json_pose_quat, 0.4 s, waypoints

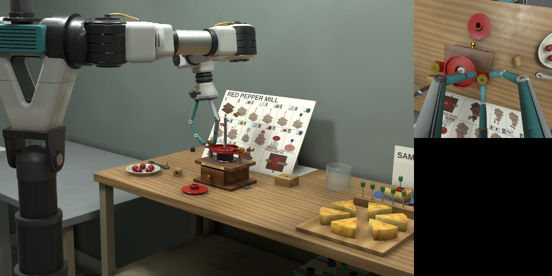R 595 -319 136, -7 -14 -99, 71 68 -15, 35, tips 0 -24 200, 21 12 200, -20 12 200. Base. Camera -1251 -803 566, 94 25 -21, 26 -96 1
{"arm": {"position": [0.595, -0.319, 0.136], "rotation": [0.006, -0.390, -0.918, 0.077], "gripper": 0.035, "thumb": [0.000, -0.024, 0.200], "index": [0.021, 0.012, 0.200], "middle": [-0.020, 0.012, 0.200]}, "base": [0.000, 0.000, 0.000]}

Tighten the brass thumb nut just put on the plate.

{"arm": {"position": [0.596, -0.319, 0.136], "rotation": [0.043, 0.102, -0.992, 0.065], "gripper": 0.034, "index": [0.020, 0.012, 0.199]}}
